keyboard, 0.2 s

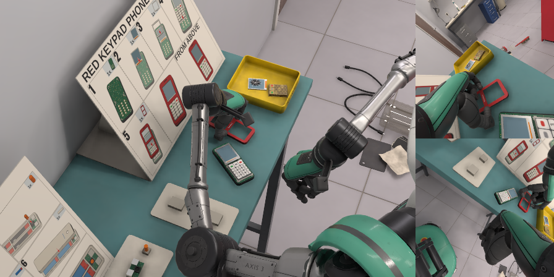R 234 1153 755, 25 96 -12, -86 28 42, 0, tips 21 44 80, 17 48 125, 6 44 74, -10 40 66, -22 38 60. L 77 1162 955, 0 100 -1, -55 -1 -84, 26, tips 16 -18 107, 16 -76 108, 6 -44 68, -10 -40 60, -21 -40 55. Base. Camera 1164, 2 78 62, 100 -2 0

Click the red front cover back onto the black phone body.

L> r14 s15 e3 x15 middle 0 0 -1 ring 0 0 -1 little 0 0 -1
